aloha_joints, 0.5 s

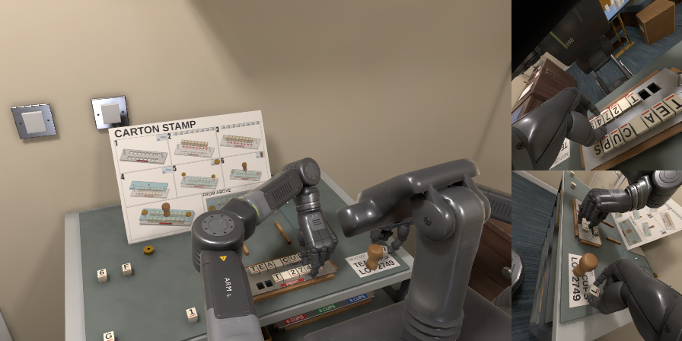R joints 113 83 -102 117 110 -55 -29, 425 -289 32, 2 4 -100, 53 85 4, 7, tips 15 32 125, 16 63 126, 7 43 74, -10 40 66, -21 39 59. L joints 102 -6 -91 56 129 -109 -113, 427 -73 38, -5 0 -100, 100 -2 -5, 13, tips 15 -27 124, 15 -65 126, 7 -45 62, -10 -43 56, -22 -42 51. Torso joints 187. Base. Camera -158 330 723, 78 -34 -52, -38 -93 4
[1.780, -0.101, -1.587, 0.976, 2.257, -1.895, -1.979, 0.14, 0.015, -0.027, 0.124, 0.015, -0.065, 0.126, 0.007, -0.045, 0.062, -0.010, -0.043, 0.056, -0.022, -0.042, 0.051, 1.974, 1.442, -1.783, 2.050, 1.922, -0.960, -0.504, 0.07, 0.015, 0.032, 0.125, 0.016, 0.063, 0.126, 0.007, 0.043, 0.074, -0.010, 0.040, 0.066, -0.021, 0.039, 0.059, 0.187, 0.000, 0.000, 0.000]

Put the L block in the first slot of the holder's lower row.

[1.780, -0.102, -1.588, 0.974, 2.257, -1.896, -1.980, 0.21, 0.015, -0.020, 0.124, 0.015, -0.068, 0.125, 0.006, -0.043, 0.074, -0.010, -0.041, 0.063, -0.021, -0.039, 0.057, 1.979, 1.438, -1.776, 2.046, 1.927, -0.970, -0.501, 0.00, 0.016, 0.043, 0.121, 0.017, 0.053, 0.123, 0.007, 0.044, 0.070, -0.010, 0.040, 0.062, -0.020, 0.039, 0.056, 0.187, 0.000, 0.000, 0.000]
